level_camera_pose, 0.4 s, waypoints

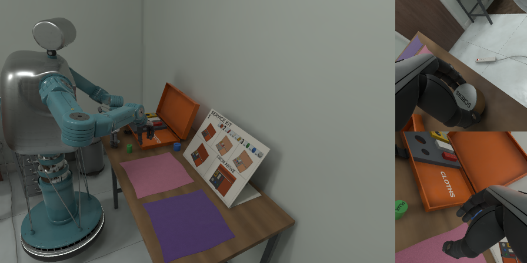R -191 613 1010, 0 100 0, 41 0 91, 50, tips 15 14 124, 21 80 125, 4 79 125. L -375 701 1095, 0 100 0, -28 -1 96, 50, tips 15 -12 125, 21 -77 125, 4 -76 126. Base. Camera 730, 6 47 88, 99 -12 0
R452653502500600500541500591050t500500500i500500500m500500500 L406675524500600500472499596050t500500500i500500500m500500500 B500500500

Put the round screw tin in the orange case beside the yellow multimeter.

Ri500501500 L406674524500600500472499596031t503463492i500523495m500513496
